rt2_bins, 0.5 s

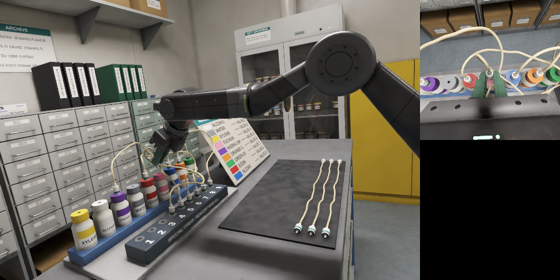R 885 -25 171, 67 0 -74, -1 -100 0, 13. Base. Camera 331 519 356, 53 -82 -19, -85 -52 -13

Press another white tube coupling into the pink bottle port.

0 129 127 118 128 128 128 255 128 128 128
